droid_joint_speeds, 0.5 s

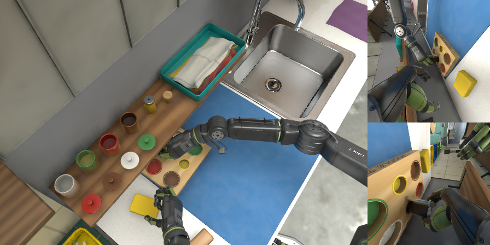R joints 73 12 -73 49 91 -30 -89, 739 -9 89, 79 3 -62, -4 100 0, 28, tips 15 26 124, 23 70 125, 6 68 125, -10 43 56, -22 42 51. L joints 104 53 -113 105 51 -24 -14, 610 188 166, 77 18 -61, -22 97 0, 65, tips 15 -7 125, 24 -86 126, 7 -86 125, -10 -40 66, -21 -39 59. Torso joints 476. Base. Camera 427 283 1038, 29 -38 -88, -79 -61 0

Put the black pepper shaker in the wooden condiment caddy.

[-0.01, -0.01, -0.01, 0.00, -0.01, 0.00, 0.01, 0.86, 0.000, 0.000, 0.000, 0.000, 0.000, 0.000, 0.000, 0.000, 0.000, 0.000, 0.000, 0.000, 0.000, 0.000, 0.000, 0.00, 0.00, 0.00, 0.00, 0.00, 0.00, 0.00, 0.33, 0.000, 0.000, 0.000, 0.000, 0.000, 0.000, 0.000, 0.000, 0.000, 0.000, 0.000, 0.000, 0.000, 0.000, 0.000, 0.000, 0.000, 0.000, 0.000]
